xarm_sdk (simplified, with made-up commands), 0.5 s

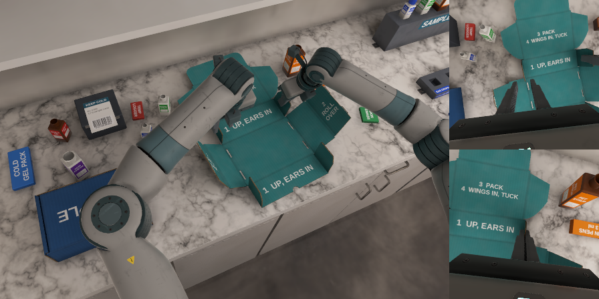R 839 -178 54, 35 6 -93, 18 -98 1, 2. L 751 65 134, 25 -5 -97, 12 -99 8, 35. Base. Camera 268 257 872, 47 -20 -86, -31 -95 5
right.set_servo_cartesian([838.7, -177.6, 54.0, 179.4, -20.8, 10.8])
right.set_gripper_position(13)
left.set_servo_cartesian([751.1, 64.7, 133.7, 175.5, -13.9, 7.9])
left.set_gripper_position(233)
base.move(0.0, 0.0, 0.0)

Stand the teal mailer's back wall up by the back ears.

right.set_servo_cartesian([815.7, -182.2, 59.9, 179.5, -43.6, 11.3])
right.set_gripper_position(0)
left.set_servo_cartesian([751.1, 64.3, 133.7, 175.5, -13.9, 7.9])
base.move(0.0, 0.1, 0.0)
